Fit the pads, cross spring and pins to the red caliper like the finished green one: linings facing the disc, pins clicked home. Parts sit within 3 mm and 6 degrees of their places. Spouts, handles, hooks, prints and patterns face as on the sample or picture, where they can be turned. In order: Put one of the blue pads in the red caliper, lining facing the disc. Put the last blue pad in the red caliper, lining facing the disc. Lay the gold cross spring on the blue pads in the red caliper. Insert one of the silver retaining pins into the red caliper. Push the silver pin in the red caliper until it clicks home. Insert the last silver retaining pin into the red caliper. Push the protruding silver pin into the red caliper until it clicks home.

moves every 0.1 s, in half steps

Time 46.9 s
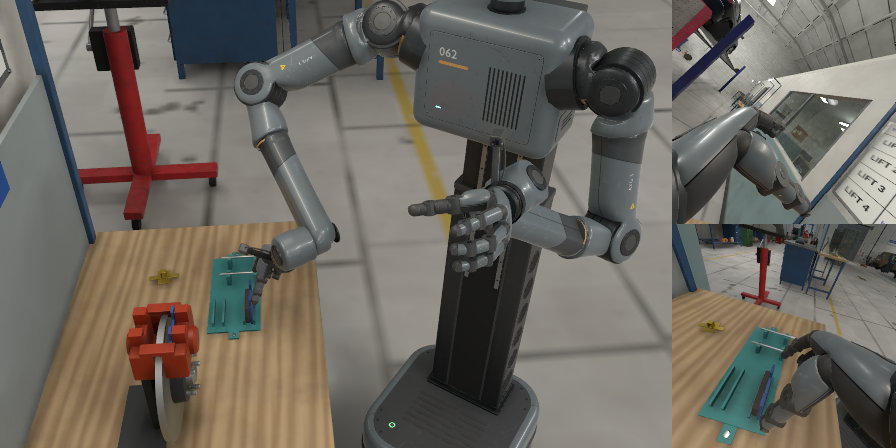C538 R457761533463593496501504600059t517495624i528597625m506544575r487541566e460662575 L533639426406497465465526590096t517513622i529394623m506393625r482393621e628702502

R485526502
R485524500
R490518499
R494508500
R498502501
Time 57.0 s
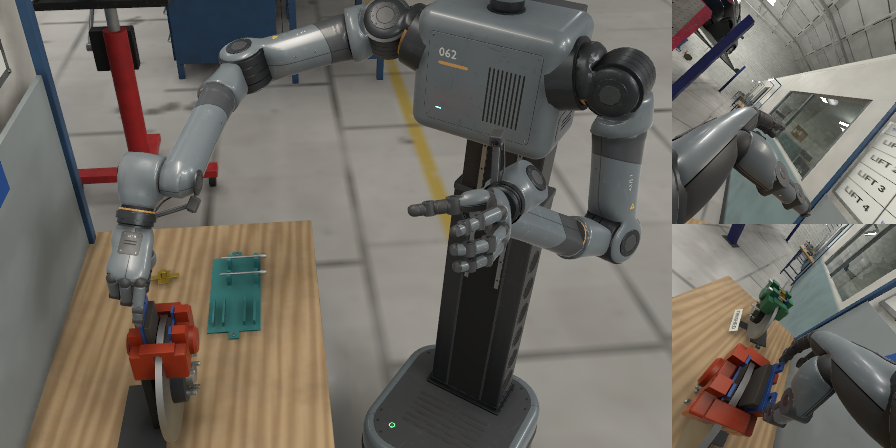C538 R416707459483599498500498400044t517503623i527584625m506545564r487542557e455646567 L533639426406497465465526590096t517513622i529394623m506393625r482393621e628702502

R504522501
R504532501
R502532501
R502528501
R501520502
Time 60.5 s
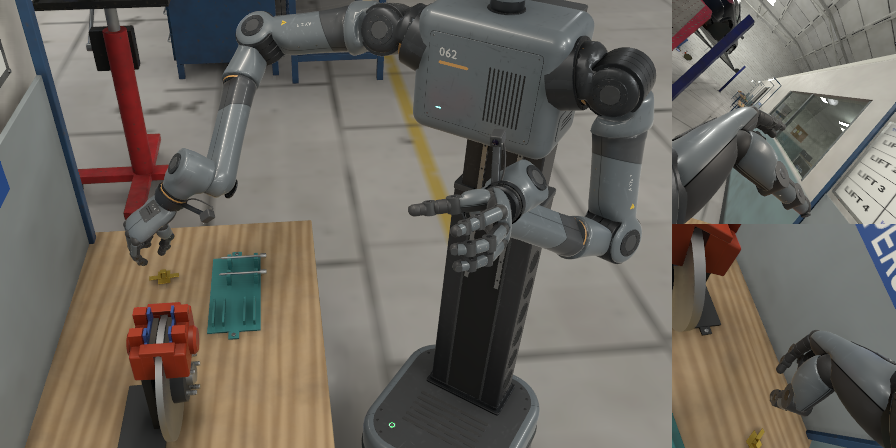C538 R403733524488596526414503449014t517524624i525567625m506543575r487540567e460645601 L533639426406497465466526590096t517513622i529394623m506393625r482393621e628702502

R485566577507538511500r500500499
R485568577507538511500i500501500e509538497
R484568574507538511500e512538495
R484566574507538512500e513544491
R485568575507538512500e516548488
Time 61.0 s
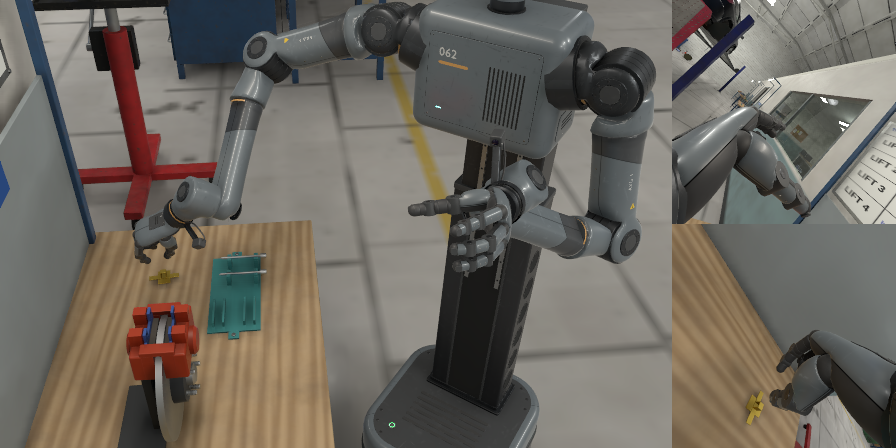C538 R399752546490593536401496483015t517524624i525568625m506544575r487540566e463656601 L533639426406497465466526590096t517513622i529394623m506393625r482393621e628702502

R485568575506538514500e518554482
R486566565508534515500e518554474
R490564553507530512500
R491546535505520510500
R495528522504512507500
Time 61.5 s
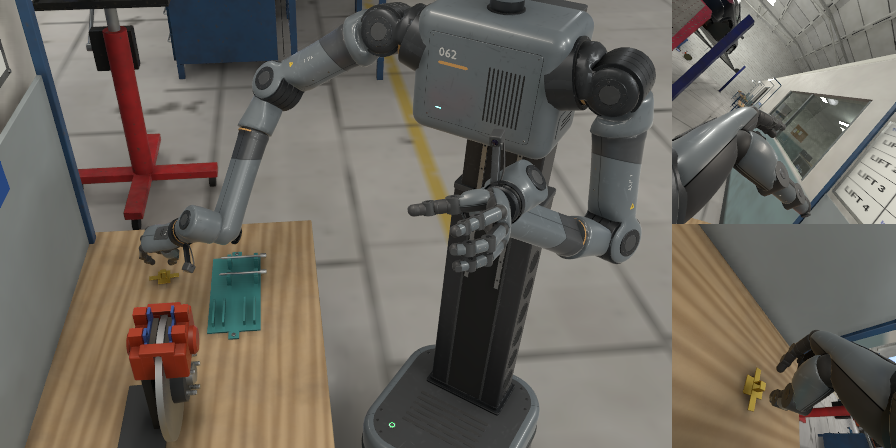C538 R396768561491589544401486509015t517524624i525568625m506544575r487540566e468669594 L533639426406497465466526590096t517513622i529394623m506393625r482393621e628702502

R499512510501506502500
hold
hold
hold
R497514503499498502500
R495528509499496502500
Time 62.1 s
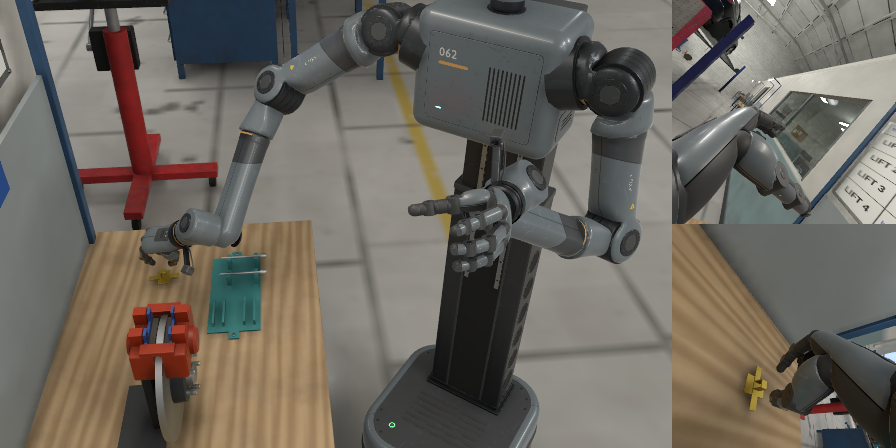C538 R395770562491589544402485511015t517524624i525568625m506544575r487540566e469672592 L533639426406497465465526590096t517513622i529394623m506393625r482393621e628702502

R495534511
R495534509500498500500
R496532505
R496524505
R499512504
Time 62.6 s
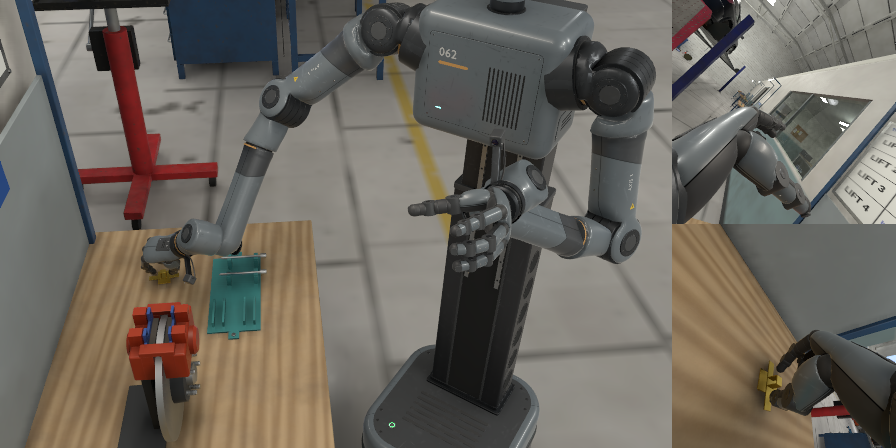C538 R394778564490589544402485509015t517524624i525568625m506544575r487540566e472677587 L533639426406497465465526590096t517513622i529394623m506393625r482393621e628702502

hold
Rt501504500i500497500
Rt500506500i499494500
hold
R500502500t500505500i499494500
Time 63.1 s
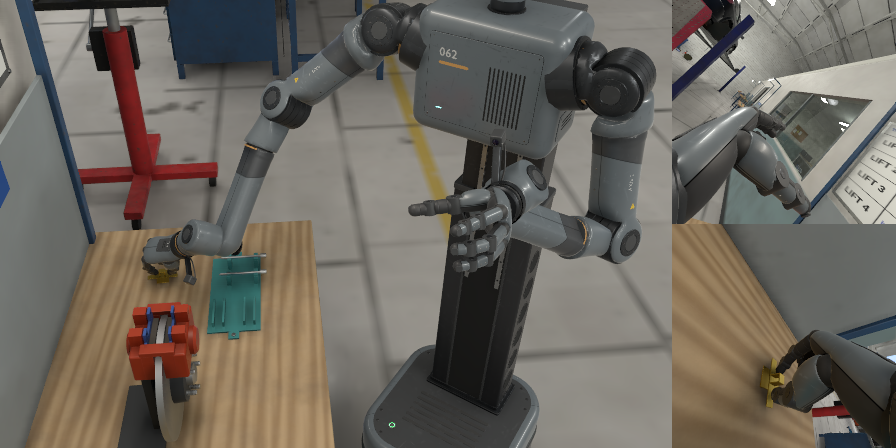C538 R394778564490589544402485509008t516529624i525563625m506544575r487540566e472677587 L533639426406497465465526590096t517513622i529394623m506393625r482393621e628702502

R500502500t501505500i500494500
Rt501505500i500499500
Rt501505500i500500499
Rt501501500i500496499
Rt501504499i499490498m500500498
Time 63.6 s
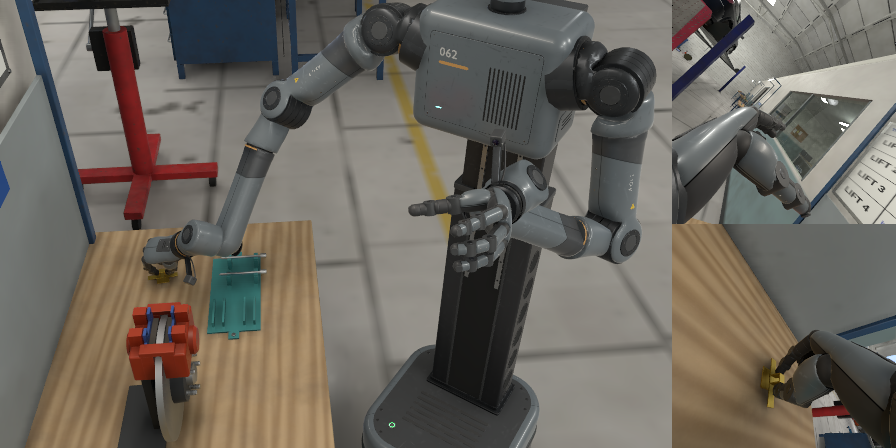C538 R394778564490589544402485509002t516534624i525561625m506544575r487540566e472677587 L533639426406497465465526590096t517513622i529394623m506393625r482393621e628702502

Rt501507497i499487496m500500497r500500497
Rt502510496i499487495m500500497
Rt502510497i499491497m500500497r500500497
Rt503506499i500495499m500500497r500500497
Rt503505499i500496499m500500497r500500497
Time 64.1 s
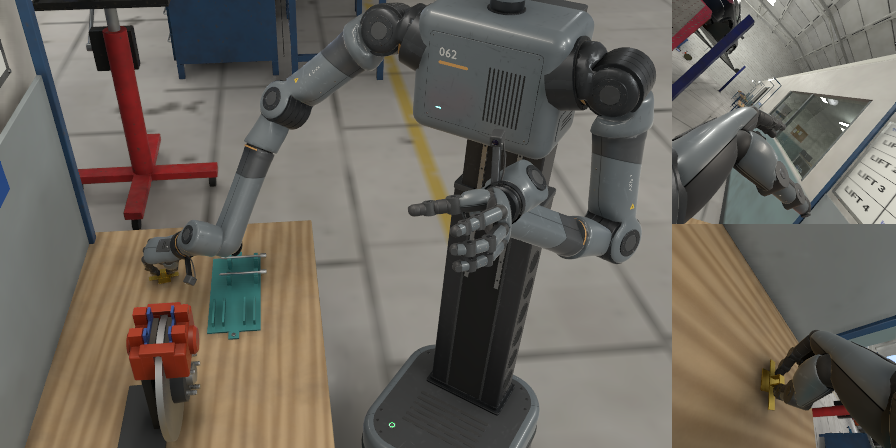C538 R394779564490589544402485509001t515534623i524558625m506544571r487540563e472677587 L533639426406497465465526590096t517513622i529394623m506393625r482393621e628702502

Rm500500497
R500498500t502505499m500500497r500501498
R500482500
R501462498500498500500
R505442485498494499500
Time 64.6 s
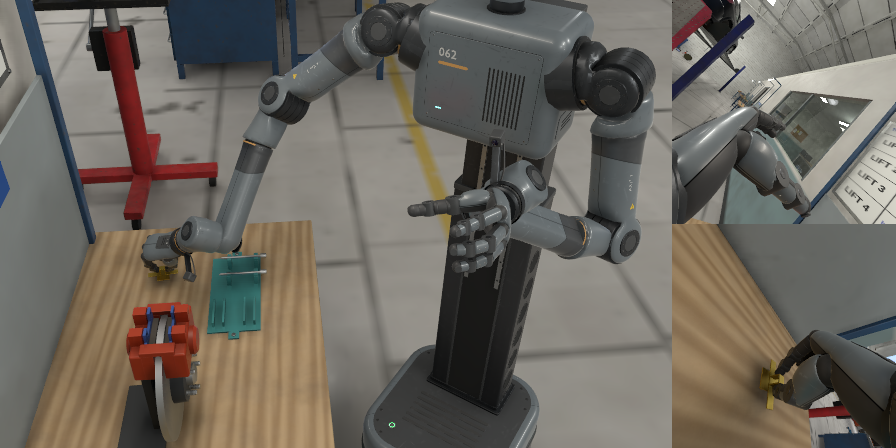C538 R394775564490589544402485508002t516533624i525559625m506544567r487541559e470675591 L533639426406497465466526590096t517513622i529394623m506393625r482393621e628702502

R510432467497486497500e475448541
R516426446495478494500t501506498i499494498
R521428431495472494500t501507498i499493497
R521428425495468496500t501508498i499492497m500500499r500501499
R523428425493466496500t502509498i499491497m500501498r500501498
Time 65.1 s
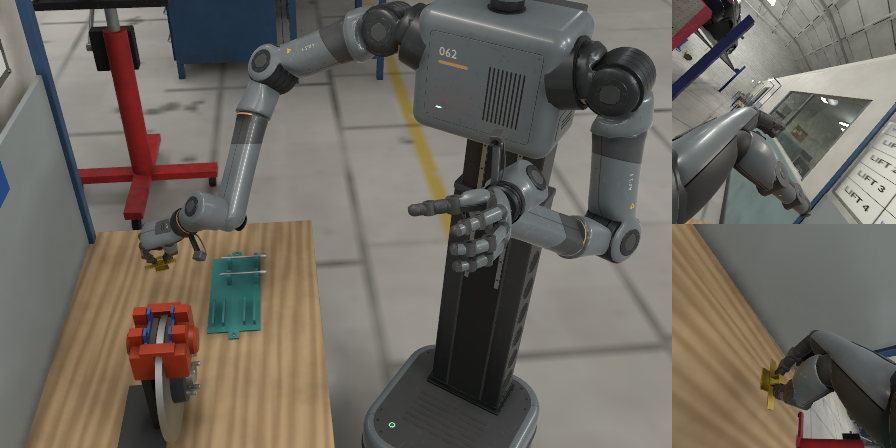C538 R398756549484591537402488487001t516533623i524558625m506544567r487542559e465661600 L533639426406497465465526590096t517513622i529394623m506393625r482393621e628702502

R523428425494466494500t502510497
R523428423495466496500t502511496i499489496m500501498r500501498
R521428423496468499500t502511497e485456502
R523428423497468497500
R523428425497466497500t503510497m500500499
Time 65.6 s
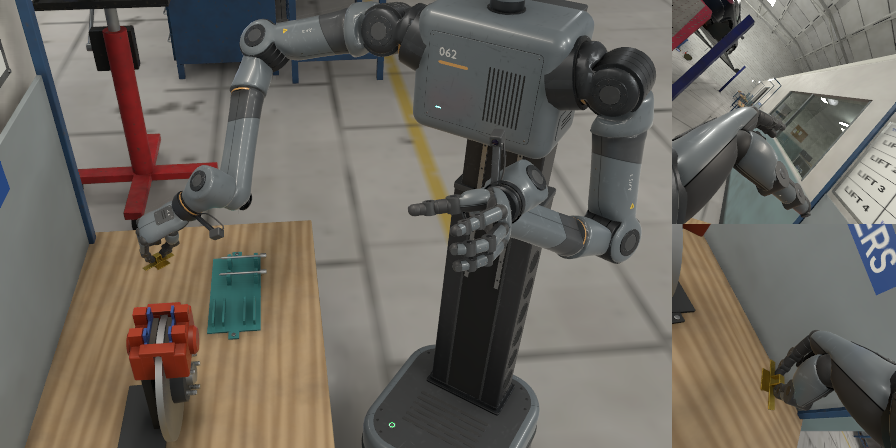C538 R404736528476593527410489458001t515534623i524558625m506545564r486543557e461649602 L533639426406497465465526590096t517513622i529394623m506393625r482393621e628702502

R523428425496466499500t503507498i500493497
R523428425498468501500t503504499i500495498m500499501r500499501
R522428427498468501500m500499502r500499502
R521428423498466501500t501505499m500499503
R522432421499466502500r500499502
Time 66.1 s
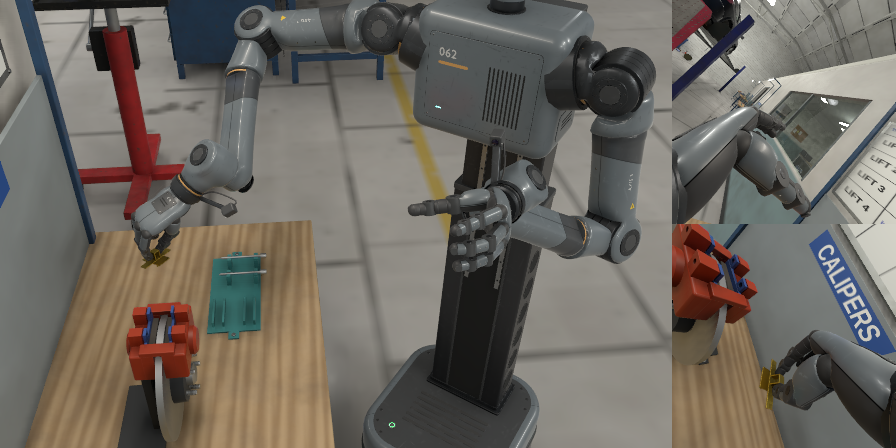C538 R410716507469594515428487432002t517533624i525558625m506544566r487542558e459642600 L533639426406497465465526590096t517513622i529394623m506393625r482393621e628702502

R525442418501464504500
R526452414501464504500e488496465
R526468414501466504500
R524482413500466506500t502506498m500500501
R526498416500468506500
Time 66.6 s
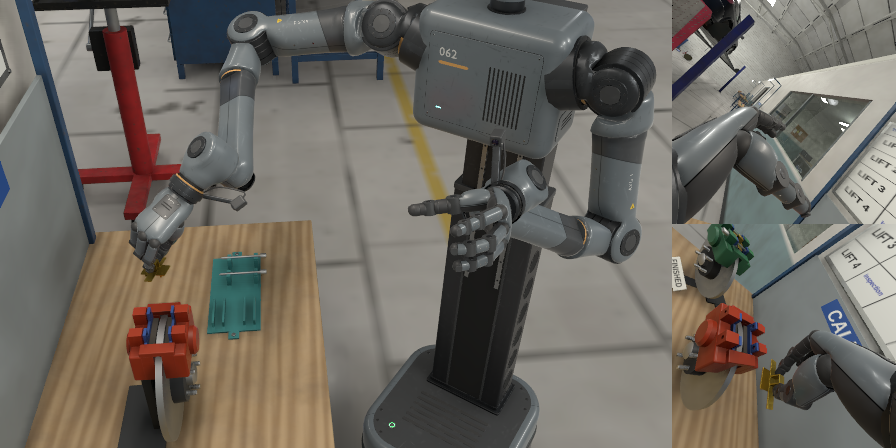C538 R417705483461592505455485412001t516533624i525558625m506544567r487541559e456643591 L533639426406497465465526590096t517513622i529394623m506393625r482393621e628702502

R523506417500470506500
R524518422502472507500t501507498i499493498m500500499
R522520427502476507500t501508498i499492498r500501499
R517518445501482504500t501509498m500501498r500501498
R510510466499488502500t502510498i499490497m500501498
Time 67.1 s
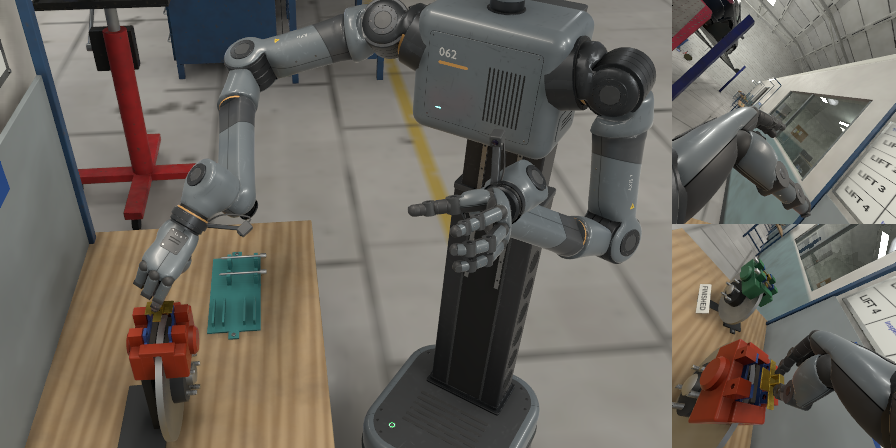C538 R423709463455589496478485404001t516534623i524558625m506544566r487542558e456651577 L533639426406497465465526590096t517513622i529394623m506393625r482393621e628702502

R505506485499494502500t502509498i499491497m500501498r500501498
Rt502505499i500495498m500500499
Rm500499501r500500501
Rm500499502r500499502
Rr500499503
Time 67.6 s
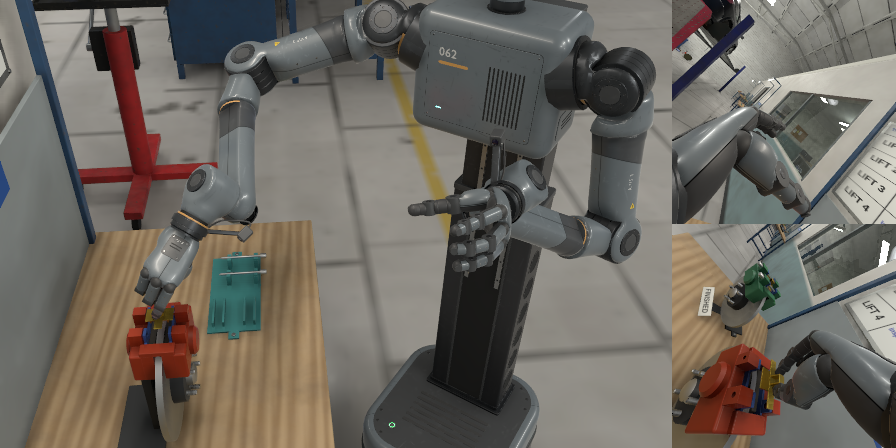C538 R423709461455589495481485403001t516534624i525559625m506544566r487542558e456651575 L533639426406497465465526590096t517513622i529394623m506393625r482393621e628702502

R499504502498502499500m500500502
R499508502499504498500
R499510502
R498510501
R499512502
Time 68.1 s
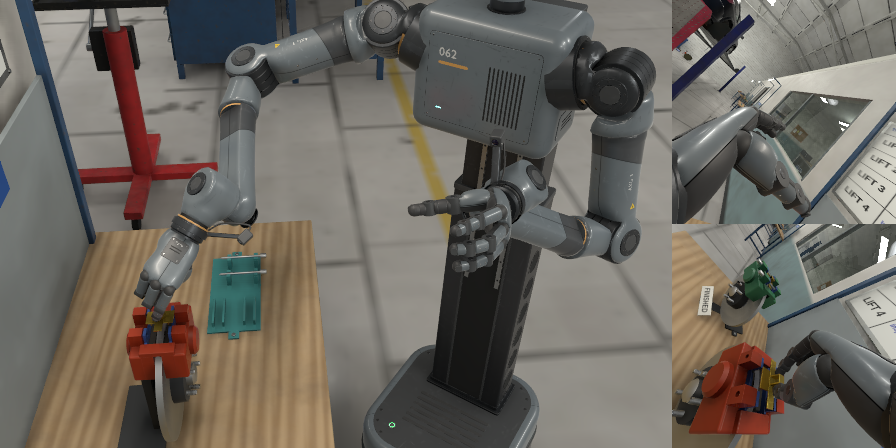C538 R423712461456590495479484404001t516534624i525559625m506544567r487542560e457653575 L533639426406497465466526590096t517513622i529394623m506393625r482393621e628702502

R500512500
R500510500
R502510501
hold
R500502500
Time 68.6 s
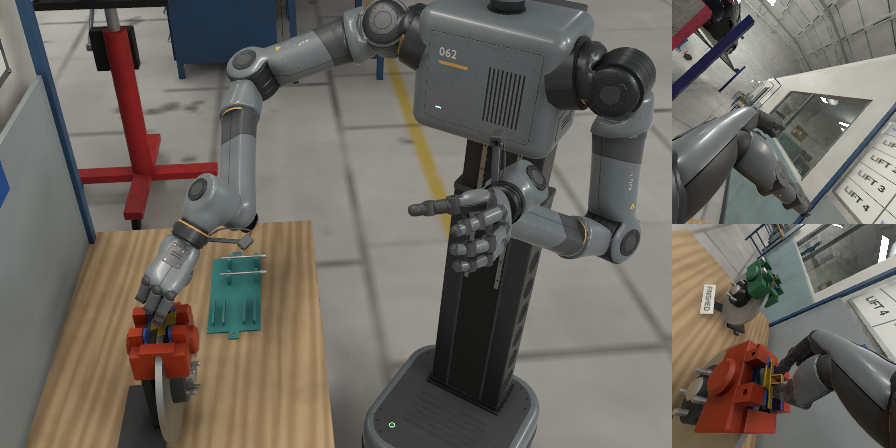C538 R423714461456590495479484404001t516534624i525559625m506544567r487542560e457654575 L533639426406497465465526590096t517513622i529394623m506393625r482393621e628702502

hold
hold
R500492500
R500486500
R496480501497496503500e495484509
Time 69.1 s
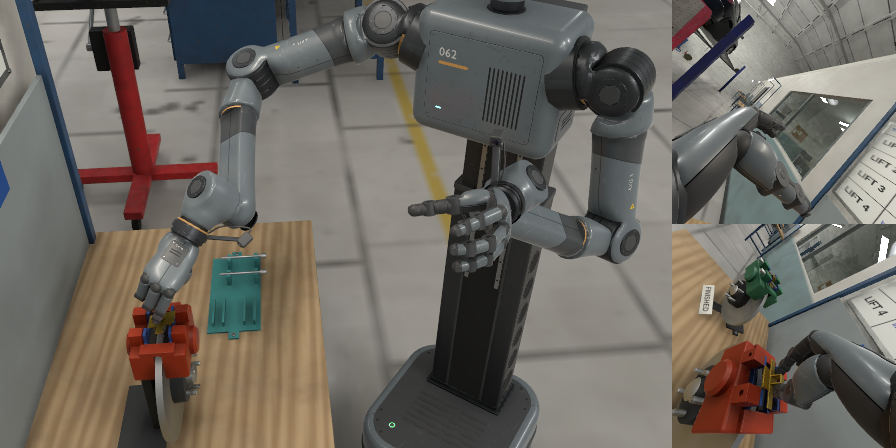C538 R423712461456589495479484404001t516534624i525559625m506544567r487542560e457654575 L533639426406497465465526590096t517513622i529394623m506393625r482393621e628702502

R496480501494492505500
R493482502494492505500
R495488503495492503500
R496492501
hold
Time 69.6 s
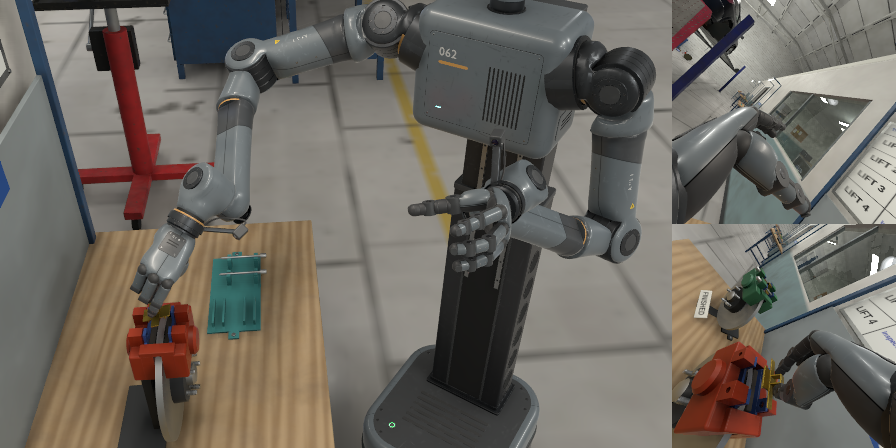C538 R421709461454588488485480403001t516534624i525559625m506544567r487542560e456651578 L533639426406497465466526590096t517513622i529394623m506393625r482393621e628702502

hold
hold
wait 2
R502504499502502501500
R504508499501504502500
R507510498501504504500
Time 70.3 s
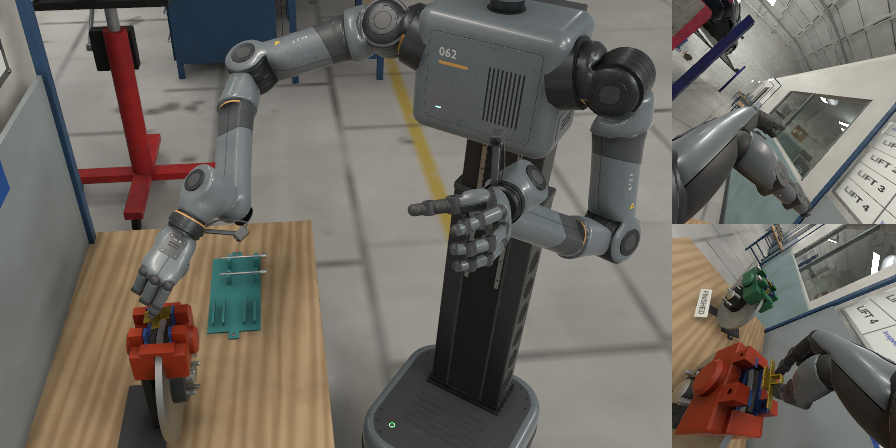C538 R422709461453588489485480403001t516534624i525559625m506544567r487542560e456652577 L533639426406497465465526590096t517513622i529394623m506393625r482393621e628702502

R504510499501504502500
R502510499
R500512500
R499512502
R499510502
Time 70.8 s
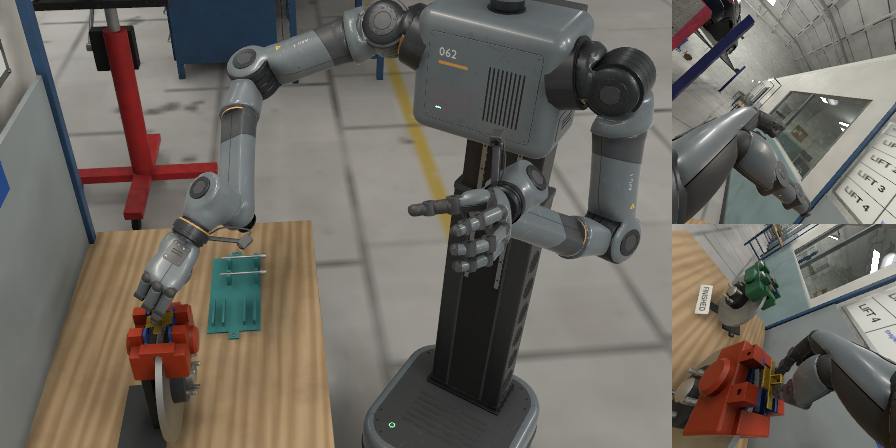C538 R422713461452587491483480403001t516534624i525559625m506544567r487542560e457654576 L533639426406497465465526590096t517513622i529394623m506393625r482393621e628702502

R500510500
R502512501
R502508501
hold
hold
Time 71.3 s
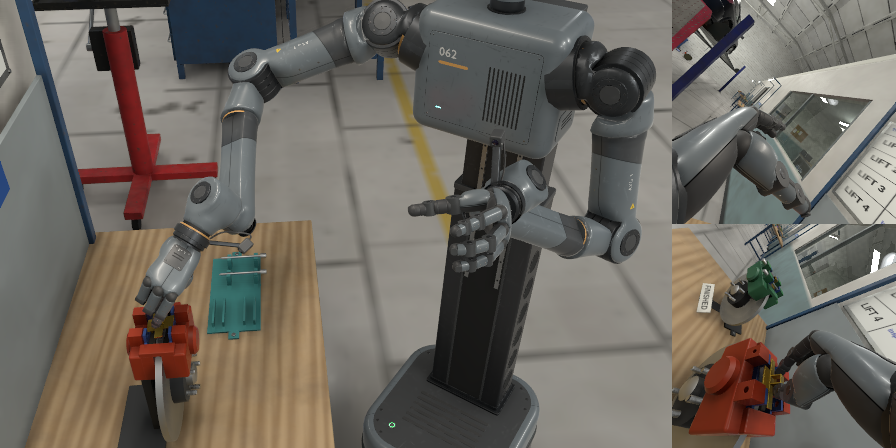C538 R422715461452587491483480403001t516534624i525559625m506544567r487542560e458656576 L533639426406497465465526590096t517513622i529394623m506393625r482393621e628702502

R501504498
R501508498
R502510501
R502506501t501504499i500496499
R500504500t500501500i500499500
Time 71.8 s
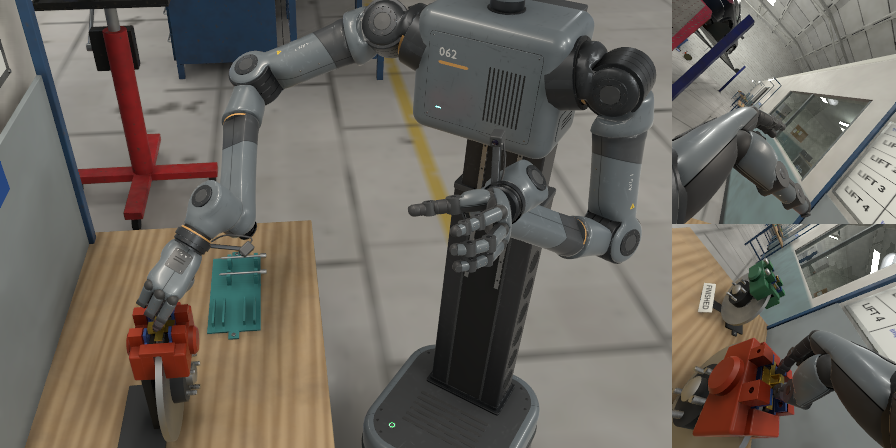C538 R423717461452587491483480403002t516534624i525559625m506544567r487542560e458657576 L533639426406497465465526590096t517513622i529394623m506393625r482393621e628702502

Rt500499500i500501500
Rt500498500i500501500
Rt500498500i500502500
Rt500497500i500502500
Rt501494500i501505500m500500501r500500501
Ri500504500m500500504r500499504
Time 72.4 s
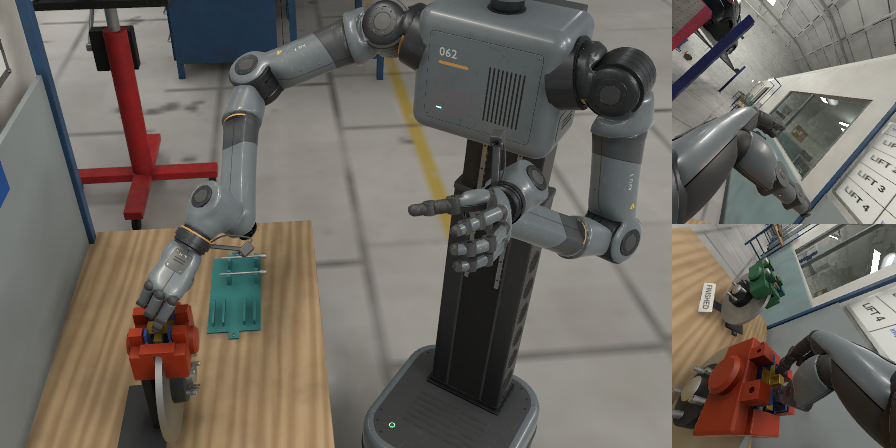C538 R423717461452587491483480403006t515531623i525563625m506544568r487542560e458657576 L533639426406497465465526590096t517513622i529394623m506393625r482393621e628702502

Rt502495500m500500505r500499505
Rt502496500i500500499m500500505r500499504
R500498500r500499503
R502484501m500500502
R504466501502500501500t501495500i500504500
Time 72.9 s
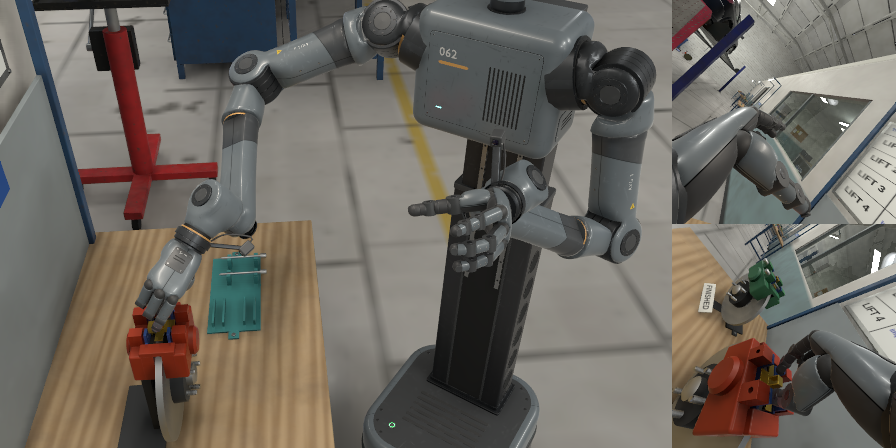C538 R423716461452587491483481403012t517526623i525564625m506544574r487540566e458656576 L533639426406497465465526590096t517513622i529394623m506393625r482393621e628702502

R508448509502496501500t500498500
R514442521505490504500t499500500
R521458546510476507500
R530480568516462509500
R532494581520454510500
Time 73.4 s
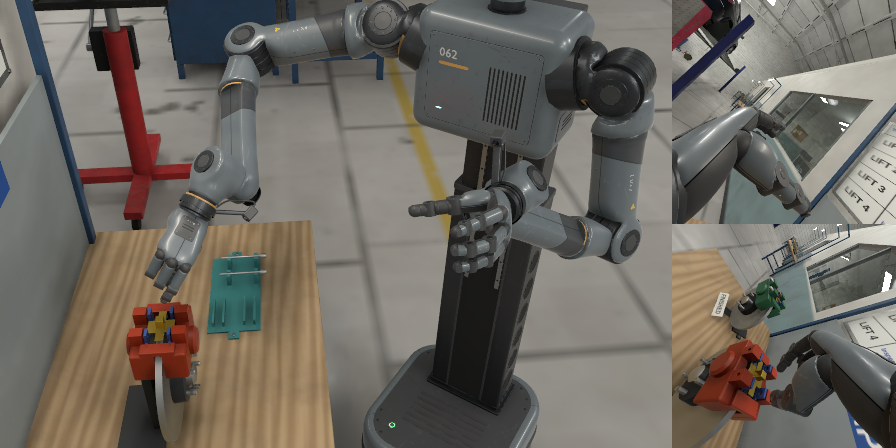C538 R427704470449585489501487401015t517524623i525568625m506544574r487540566e455643586 L533639426406497465466526590096t517513622i529394623m506393625r482393621e628702502

R532502581522454511500
R532508579523456513500
R532516574523454513500
R530524572523454513500
R530532572525456514500
